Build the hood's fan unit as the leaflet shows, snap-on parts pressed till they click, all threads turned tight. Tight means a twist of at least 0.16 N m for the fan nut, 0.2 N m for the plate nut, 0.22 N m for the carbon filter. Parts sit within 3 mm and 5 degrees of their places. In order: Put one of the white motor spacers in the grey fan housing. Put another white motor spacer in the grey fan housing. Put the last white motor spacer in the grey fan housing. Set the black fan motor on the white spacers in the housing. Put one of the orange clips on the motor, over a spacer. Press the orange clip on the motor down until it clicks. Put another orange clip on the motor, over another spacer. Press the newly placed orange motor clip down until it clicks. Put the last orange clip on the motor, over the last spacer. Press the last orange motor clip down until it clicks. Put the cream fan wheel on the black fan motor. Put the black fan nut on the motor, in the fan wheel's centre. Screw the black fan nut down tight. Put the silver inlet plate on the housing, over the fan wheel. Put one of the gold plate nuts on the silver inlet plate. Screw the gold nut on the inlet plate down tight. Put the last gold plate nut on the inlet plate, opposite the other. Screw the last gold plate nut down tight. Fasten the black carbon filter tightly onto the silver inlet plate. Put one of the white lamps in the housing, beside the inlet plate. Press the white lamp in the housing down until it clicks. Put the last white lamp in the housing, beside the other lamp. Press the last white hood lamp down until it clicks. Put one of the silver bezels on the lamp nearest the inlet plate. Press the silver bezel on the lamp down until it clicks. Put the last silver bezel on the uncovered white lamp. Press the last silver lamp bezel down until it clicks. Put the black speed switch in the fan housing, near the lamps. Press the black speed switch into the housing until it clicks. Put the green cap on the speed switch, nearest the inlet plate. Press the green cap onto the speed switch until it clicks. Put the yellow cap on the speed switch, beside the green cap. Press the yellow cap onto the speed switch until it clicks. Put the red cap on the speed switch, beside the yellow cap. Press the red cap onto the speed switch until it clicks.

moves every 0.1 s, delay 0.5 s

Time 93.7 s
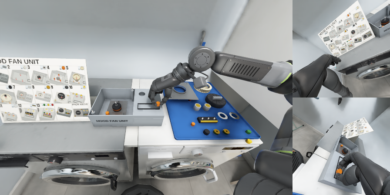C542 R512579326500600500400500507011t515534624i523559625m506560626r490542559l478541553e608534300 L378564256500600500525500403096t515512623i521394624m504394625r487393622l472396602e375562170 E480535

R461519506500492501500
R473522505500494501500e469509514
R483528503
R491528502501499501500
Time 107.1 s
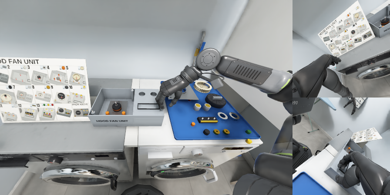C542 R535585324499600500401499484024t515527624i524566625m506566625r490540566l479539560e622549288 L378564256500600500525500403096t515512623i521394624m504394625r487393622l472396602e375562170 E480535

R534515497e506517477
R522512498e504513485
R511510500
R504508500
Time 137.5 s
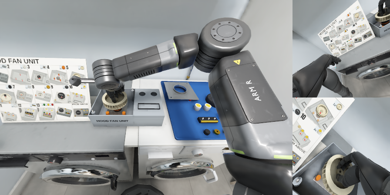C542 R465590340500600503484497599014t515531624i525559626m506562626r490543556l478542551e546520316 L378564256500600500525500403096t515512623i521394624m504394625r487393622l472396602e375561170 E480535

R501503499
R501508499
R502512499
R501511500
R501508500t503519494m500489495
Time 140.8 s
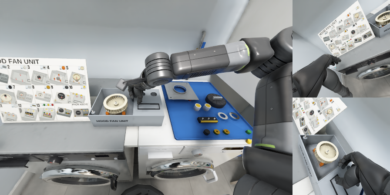C542 R497582331499600503440497580032t515524624i524571626m506570626r490540566l478539559e594524306 L378564256500600500525500403096t515512623i521394624m504394625r487393622l472396602e375562170 E480535

R549506488499479499500
R549507488500479498500
R549509488500479499500
R548511488499479499500
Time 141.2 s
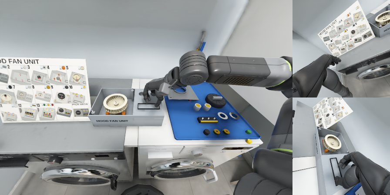C542 R515581326499600502421498561032t515524624i524571626m506570626r490540566l478539559e615538294 L378564256500600500525500403096t515512623i521394624m504394625r487393622l472396602e375562170 E480535

R548513488499479499500
R549515488499479498500e510530469
R549516488499479498500e507529472
R549517488499479498500
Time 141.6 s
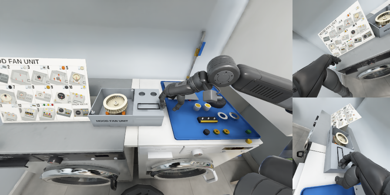C542 R534584321499600502407498537032t515524624i524571626m506570626r490540566l478539559e627554279 L378564256500600500525500403096t515512623i521394624m504394625r487393622l472396602e375562170 E480535

R548516489499480498500
R547517489499480498500
R543515490499482498500
R534512492499485498500e500511489
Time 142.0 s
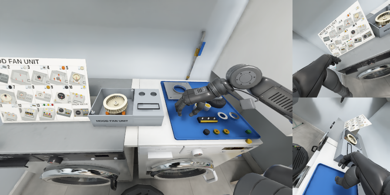C542 R553589316498600501401498510032t515524624i524571626m506570626r490540566l478539559e632567266 L378564256500600500525500403096t515512623i521394624m504394625r487393622l472396602e375562170 E480535

R523510495499490498500
R513509498
R506508500500498499500
R502505501
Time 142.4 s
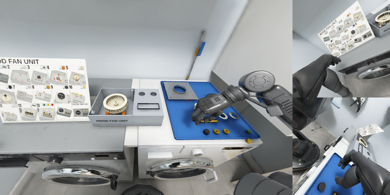C542 R571595311499600501401499483032t515524624i524571626m506570626r490540566l478539559e633574257 L378564256500600500525500403096t515512623i521394624m504394625r487393622l472396602e375562170 E480535

R500503501
hold
hold
hold
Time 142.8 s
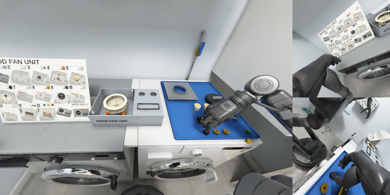C542 R579600309500600500404500471032t515524624i524571626m506570626r490540566l478539559e632577255 L378564256500600500525500403096t515512623i521394624m504394625r487393622l472396602e375562170 E480535

hold
hold
R499500502
hold
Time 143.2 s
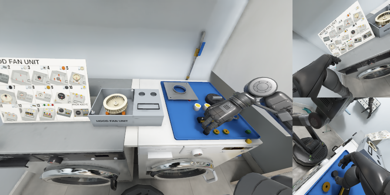C542 R579601309500600501404500471032t515524624i524571626m506570626r490540566l478539559e632577254 L378564256500600500525500403096t515512623i521394624m504394625r487393622l472396602e375562170 E480535

R499500502
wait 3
R499505501
R499511501
R500517501
R500518501
R500515501
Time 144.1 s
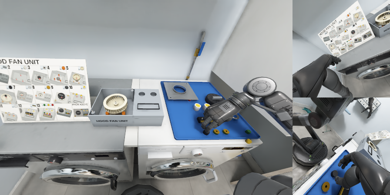C542 R579601309500600501404500471032t515524624i524571626m506570626r490540566l478539559e632576255 L378564256500600500525500403096t515512623i521394624m504394625r487393622l472396602e375562170 E480535

R500510501t500503500i500495500m500496500
R500506501t500506500i500493500m500494500
R500504501i500493500m500494500
Rt500505500i500493500m500494500
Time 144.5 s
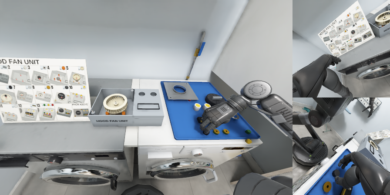C542 R579606309500600500404500471032t515524624i524571626m506570626r490540566l478539559e633577253 L378564256500600500525500403096t515512623i521394624m504394625r487393622l472396602e375562170 E480535

Rt500500499i500497499m500499499
Rt500505498i499496498m500498498r500500499
Rt501511497i499496498m500497498r500500497l501500497
hold
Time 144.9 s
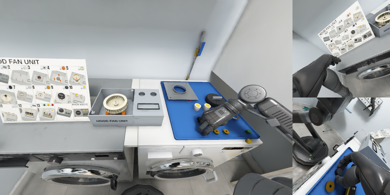C542 R579610309500600501404500471022t515528625i524565626m506565626r490540566l478539559e633577253 L378564256500600500525500403096t515512623i521394624m504394625r487393622l472396602e375562170 E480535

Rt501508498r500500497
Rt501507499r500500497l501501498
Rl501501498
Rr500500497l500501498
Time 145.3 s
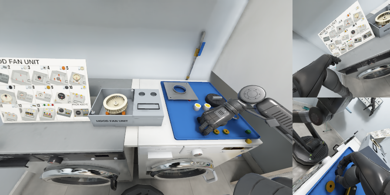C542 R579610309500600501404500471020t515528624i524563625m506563625r490540565l478539558e633577253 L378564256500600500525500403096t515512623i521394624m504394625r487393622l472396602e375562170 E480535

R499496501
R498490501r500501498l500501498
R494485502500499500500e499498509
R487483504500497500500
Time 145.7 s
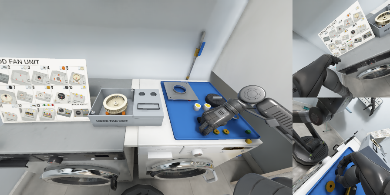C542 R579610309500600501404500471020t515529624i524563625m506563625r490540561l479540555e633577253 L378564256500600500525500403096t515512623i521394624m504394625r487393622l472396602e375562170 E480535

R475481507499495500500r500501499
R463478511499493499500
R453474514500491500500
R449473515500490500500
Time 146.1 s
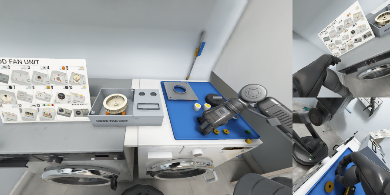C542 R578607309500600501404500471020t515529624i524563625m506563625r490541559l479541553e633576254 L378564256500600500525500403096t515512623i521394624m504394625r487393622l472396602e375562170 E480535

R446471515500489501500t501509498i499495499r500501499l500500499
R445471515500489500500r500501498l500501499
R445472515500489501500
R444474516500490501500e462454546
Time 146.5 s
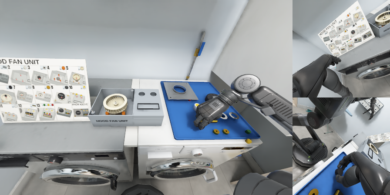C542 R566598313501600500407501463020t515529624i524563625m506563625r490542558l479541553e631566267 L378564256500600500525500403096t515512623i521394624m504394625r487393622l472396602e375562170 E480535

R443477516500489501500e456455543
R441481516500489500500
R440486516500488500500
R440491516500489501500
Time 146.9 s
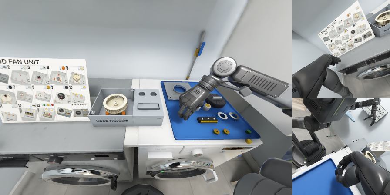C542 R545588318501600500414501449020t515529624i524563626m506563625r490542557l478542552e622548287 L378564256500600500525500403096t515512623i521394624m504394625r487393622l472396602e375562170 E480535

R440495517501488501500
R440499517500488501500
R441503516500488501500e436508531
R441507516500488501500e435515527
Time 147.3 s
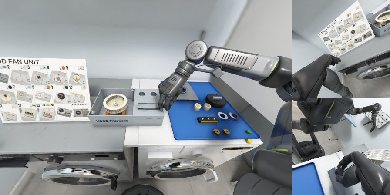C542 R523580324501600499422501437020t515529624i524563626m506563625r490542556l478542551e604533303 L378564256500600500525500403096t515512623i521394624m504394625r487393622l472396602e375562170 E480535

R441510516501489501500e433520522 Le500500501
R441510516501489501500e427520517
R446510514501489500500
R453509512500490500500
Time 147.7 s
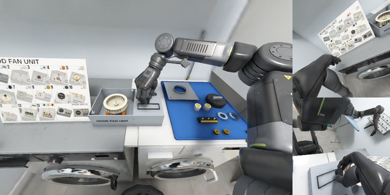C542 R499579331501600499434500425020t515529624i524563626m506563625r490542556l478542551e579530316 L378564256500600500525500403096t515512623i521394624m504394625r487393622l472396602e375562170 E480535

R464509510501492500500
R476509507501495501500
R489509504e481512500
R497509501
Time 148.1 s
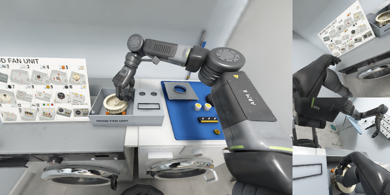C542 R476583337500600499446500416020t515529624i524563626m506563625r490542556l478542551e553538323 L378564256500600500525500403096t515512623i521394624m504394625r487393622l472396602e375561169 E480535

R500508500
R501505499
R501503499
hold
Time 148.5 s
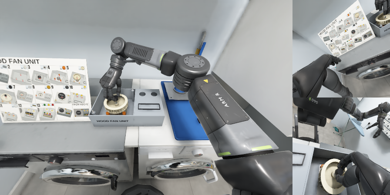C542 R465587340500600500453500412020t515529624i524563626m506563625r490542556l478542551e537543322 L378564256500600500525500403096t515512623i521394624m504394625r487393622l472396602e376561170 E480535

hold
hold
hold
hold
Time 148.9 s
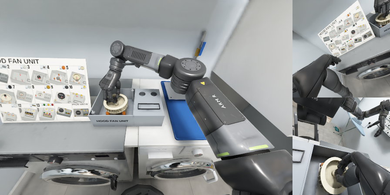C542 R465590340500600500453500412020t515529624i524563626m506563625r490542556l478542551e537545323 L378564256500600500525500403096t515512623i521394624m504394625r487393622l472396602e375561170 E480535

hold
hold
R502498499
R503498498
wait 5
